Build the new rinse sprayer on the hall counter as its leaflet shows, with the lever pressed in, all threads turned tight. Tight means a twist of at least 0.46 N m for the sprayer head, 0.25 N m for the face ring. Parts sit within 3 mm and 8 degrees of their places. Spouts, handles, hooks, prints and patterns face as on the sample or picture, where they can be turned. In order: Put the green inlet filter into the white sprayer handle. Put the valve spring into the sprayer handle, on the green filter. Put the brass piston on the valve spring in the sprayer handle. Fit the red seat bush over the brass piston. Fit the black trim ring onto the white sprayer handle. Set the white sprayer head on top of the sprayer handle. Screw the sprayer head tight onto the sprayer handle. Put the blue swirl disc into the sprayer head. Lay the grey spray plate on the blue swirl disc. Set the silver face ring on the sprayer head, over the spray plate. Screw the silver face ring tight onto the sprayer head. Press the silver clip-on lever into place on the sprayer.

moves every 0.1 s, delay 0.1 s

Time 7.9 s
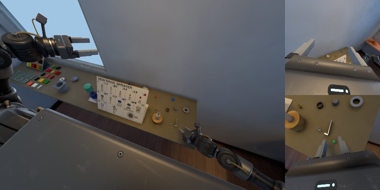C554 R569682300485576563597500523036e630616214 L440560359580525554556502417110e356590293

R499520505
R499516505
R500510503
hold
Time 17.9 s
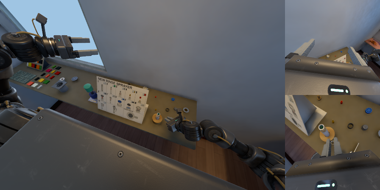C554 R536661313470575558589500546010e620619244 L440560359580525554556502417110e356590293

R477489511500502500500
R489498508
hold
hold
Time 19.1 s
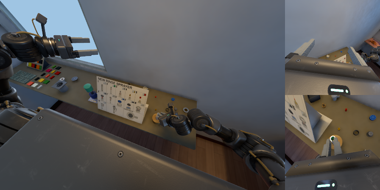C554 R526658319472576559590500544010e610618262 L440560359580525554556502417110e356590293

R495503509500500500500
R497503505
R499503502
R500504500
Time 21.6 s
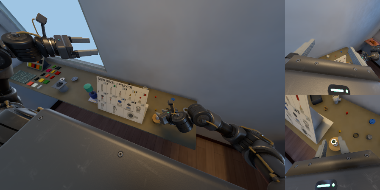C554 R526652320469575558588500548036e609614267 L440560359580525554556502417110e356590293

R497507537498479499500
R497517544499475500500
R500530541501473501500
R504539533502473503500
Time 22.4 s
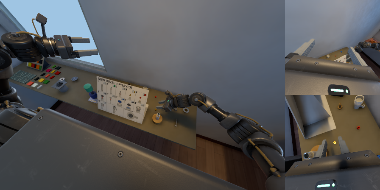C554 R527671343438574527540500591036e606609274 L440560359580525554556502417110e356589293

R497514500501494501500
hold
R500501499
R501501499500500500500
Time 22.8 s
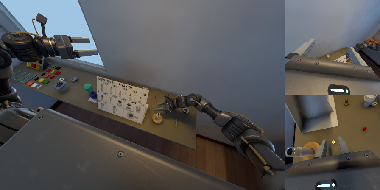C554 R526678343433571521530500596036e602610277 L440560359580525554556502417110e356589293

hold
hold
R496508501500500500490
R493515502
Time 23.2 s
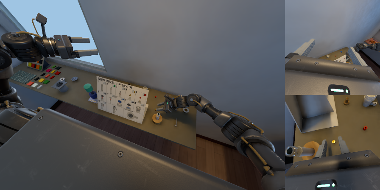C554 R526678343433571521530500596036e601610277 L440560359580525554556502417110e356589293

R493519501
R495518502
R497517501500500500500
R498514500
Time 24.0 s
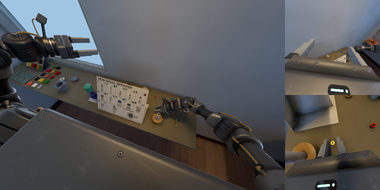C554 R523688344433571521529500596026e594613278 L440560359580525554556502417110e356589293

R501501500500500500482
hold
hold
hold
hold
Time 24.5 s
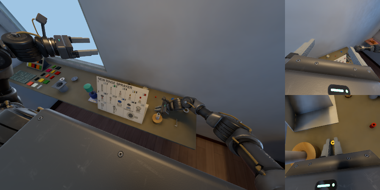C554 R524689344433571521529500596011e594613278 L440560359580525554556502417110e356589293

hold
hold
R500500499
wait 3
R502488500
R504474499500501500500
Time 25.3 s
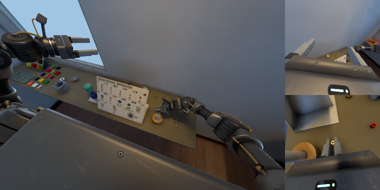C554 R523689344433571521529500596011e595613278 L440560359580525554556502417110e356589293

R506457499500505500500
R506448496500510501500
R507447495500516501500
R507455491500522501500e525504476
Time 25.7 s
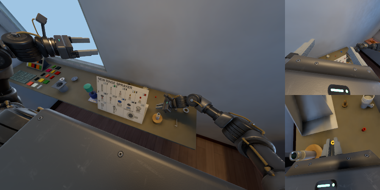C554 R525673343435571525536500593011e604610275 L440560359580525554556502417110e356590293

R511464485500528501500e522511469
R515472478500532501500
R515480468500531500500
R510488459500527500500
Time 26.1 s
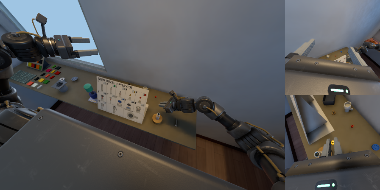C554 R530658337447571547567500574011e614613263 L440560359580525554556502417110e356589293

R501497453500521500500
R493503453499517500500
R488507466499512500500
R488508483499507499500
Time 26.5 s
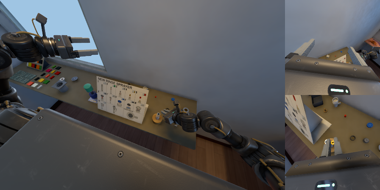C554 R531655320465571561587500549011e615620252 L440560359580525554556502417110e356589293

R492506494
R497503499500501500500
hold
hold
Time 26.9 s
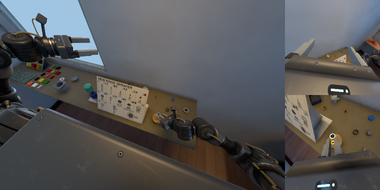C554 R528657315470572563590500544011e612624249 L440560359580525554556502417110e356589293

hold
R496502507
R493503514
R492503516
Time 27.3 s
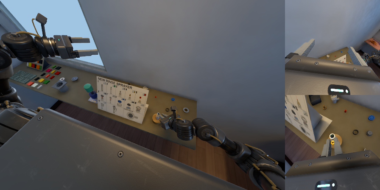C554 R528657316470571563590500543011e611624249 L440560359580525554556502417110e356589294

R493503513
R495503509
R497503505
R499504502
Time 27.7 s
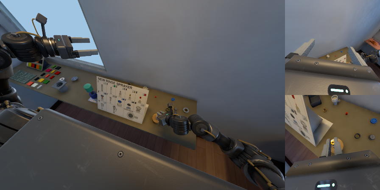C554 R525658322469571563590500543011e608625253 L440560359580525554556502417110e356589293

R500504501
R500505500
R500505500
R500504499
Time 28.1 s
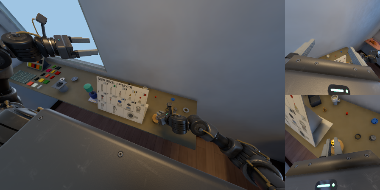C554 R525660323469571563590500544011e607626252 L440560359580525554556502417110e356589293

R501503500
hold
R500501500
hold
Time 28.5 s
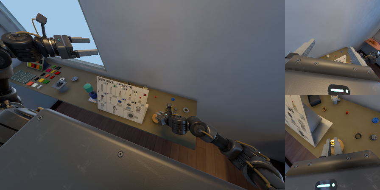C554 R525661323469571563590500544011e607626251 L440560359580525554556502417110e356589293

hold
R500500500500500500511
hold
hold
hold
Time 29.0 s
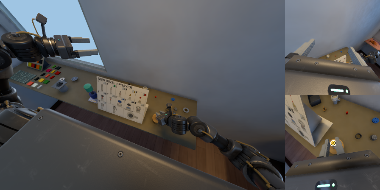C554 R525661323469571563590500544022e607626251 L440560359580525554556502417110e356589293

hold
hold
R502490495500500500514
R505480491
R506475493
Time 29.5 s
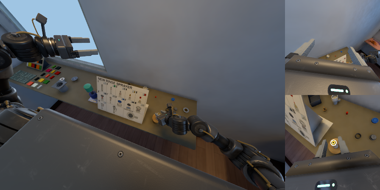C554 R525658321469571563590500543036e608626252 L440560359580525554556502417110e356589293

R506478501501501500500
R505484519501502500500
R504492536501502501500
R503502552501502501500
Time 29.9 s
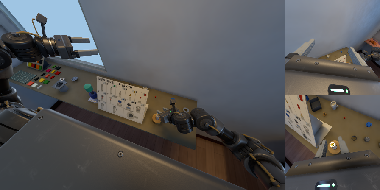C554 R527650325470570565591500542036e609620259 L440560359580525554556502417110e356589294

R502512559502503501500
R502522562
R502529560502503501500
R502535557
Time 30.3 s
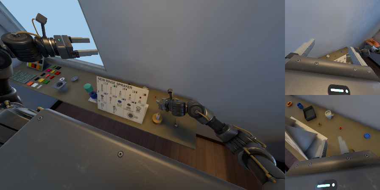C554 R528656348471569566592500539036e604619265 L440560359580525554556502417110e356589293

R502540554503502500500
R501543549503502500500
R500543542
R500536530502502500500
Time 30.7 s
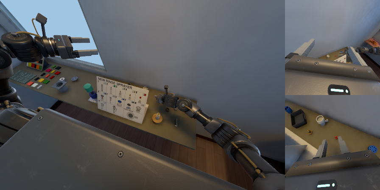C554 R528672369473567569593500536036e594619273 L440560359580525554556502417110e356589293

R500526518
R500514508
hold
R500501500
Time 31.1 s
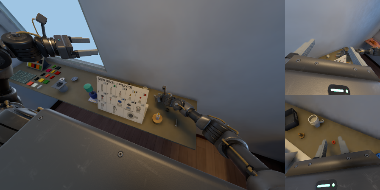C554 R528681376474567570594500535036e584619277 L440560359580525554556502417110e356589293

hold
hold
R498510503500500501490
R497519506
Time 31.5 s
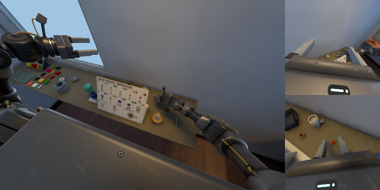C554 R528681376474566570594500535036e584619277 L440560359580525554556502417110e356589293

R497522506
R498517505
R500510502
hold
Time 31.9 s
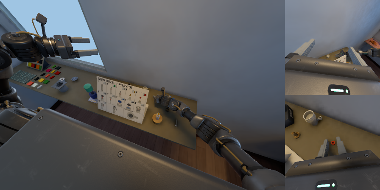C554 R527689379473566570594500535026e578620279 L440560359580525554556502417110e356589293

R501501500
hold
R500500500
hold
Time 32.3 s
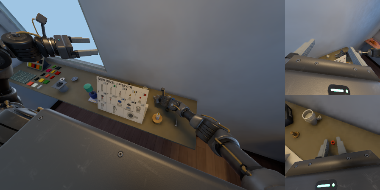C554 R527689379473566570594500535026e576620279 L440560359580525554556502417110e356589293

hold
hold
R500500500500500500483
hold
R500500500
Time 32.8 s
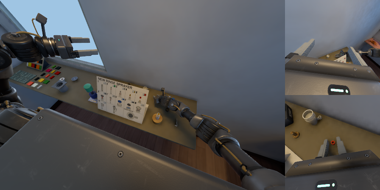C554 R527689379473566570594500535022e577620279 L440560359580525554556502417110e356589293

hold
hold
hold
R501488498
R502474495
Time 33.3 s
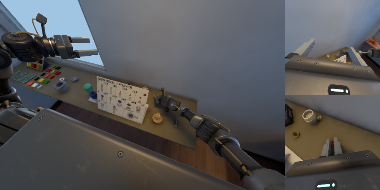C554 R527689379473566570594500535011e577620279 L440560359580525554556502417110e356589293

R503462486
R502458474500499500500e536500484
R502454460500498500500e540503477
R501455448500497500500
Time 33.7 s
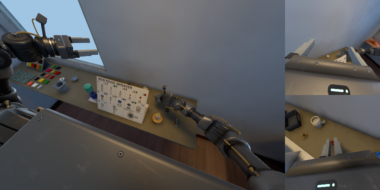C554 R528676373473566570594500535011e588619275 L440560359580525554556502417110e356590293

R502460440
R501466437500498500500
R501473434500497500500
R501479432500497500500
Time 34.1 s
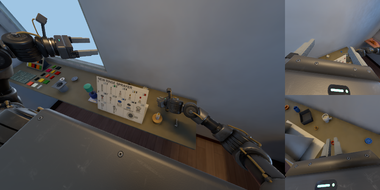C554 R528659351472566569592500538011e603621264 L440560359580525554556502417110e356590293

R500488431499497500500
R499495436499497500500
R497502453
R496507472500498500500
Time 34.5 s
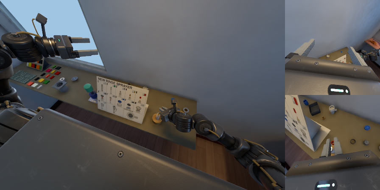C554 R529652324469566568591500542011e613623251 L440560359580525554556502417110e356590293

R496506488
hold
R499501500
hold
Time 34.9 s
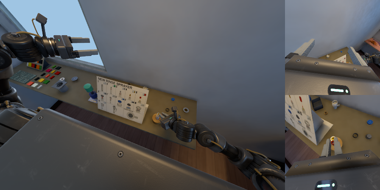C554 R528654316468566568590499543011e613626244 L440560359580525554556502417110e356590293

hold
R497502506
R494503512
R493504514
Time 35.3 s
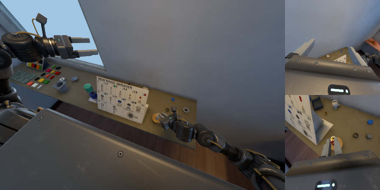C554 R527654317468566568590500543011e612626245 L440560359580525554556502417110e356590293

R494504512
R496504508
R498503505
R499503502
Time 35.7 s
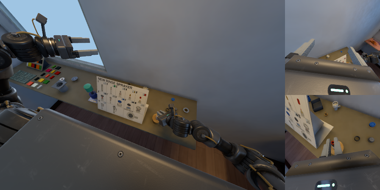C554 R525656322468566568590500543011e610626248 L440560359580525554556502417110e356589293

R500504500
R500507500
R501509500
R501508500
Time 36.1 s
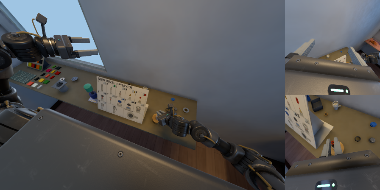C554 R524657323468566568590500543011e609627247 L440560359580525554556502417110e356589293

R500505500
R500503500
hold
hold
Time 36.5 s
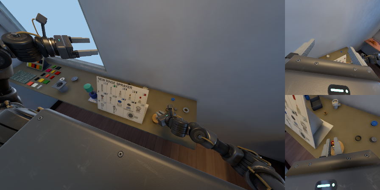C554 R524660323468566568590500543011e608628246 L440560359580525554556502417110e356590293

R500501500
hold
hold
hold
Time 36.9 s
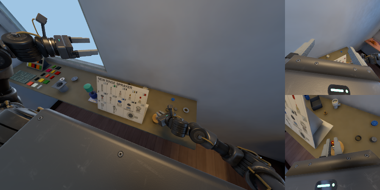C554 R525660323468566568590500543011e609628246 L440560359580525554556502417110e356590293

R500500500500500500511
hold
hold
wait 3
R503491495500500500533
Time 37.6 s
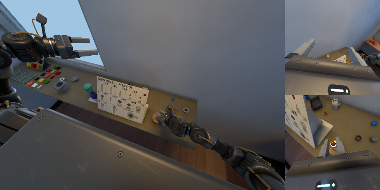C554 R524660323468566568590500543022e609628246 L440560359580525554556502417110e356590293

R506481490
R510476490500501500500
R514478495500502501500
R524486505500503501500
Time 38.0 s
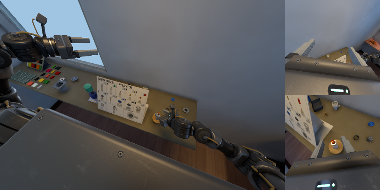C554 R527654320468566568590500543055e612625247 L440560359580525554556502417110e356590293

R533495515501505500500
R540511524500507500500
R541525529498509500500
R537537531496510499500
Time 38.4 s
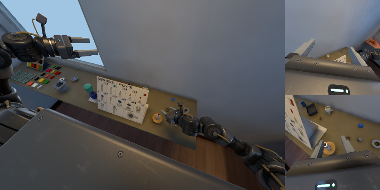C554 R539651325472566570593500537055e618620246 L440560359580525554556502417110e356590293

R530544531494510498500
R518550528495507498500
R508551524497504499500
R501543516499502499500
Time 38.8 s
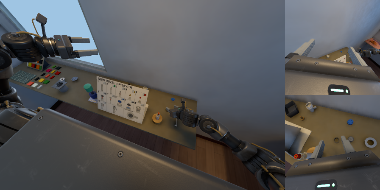C554 R551668337482571568597501525055e616622247 L440560359580525554556502417110e356589293

R499529510
R498515504
hold
hold
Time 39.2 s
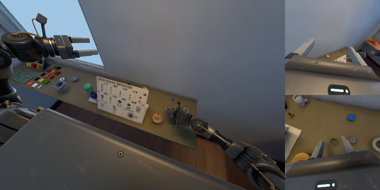C554 R551681342484572568597500523055e611625249 L440560359580525554556502417110e356589293

hold
R499510503499500500490
R498520506
R498522507
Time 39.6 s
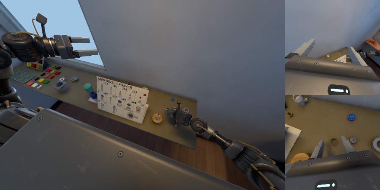C554 R551682343484572568597500523051e610626249 L440560359580525554556502417110e356590293

R499518505
R499510503
R500504501
hold
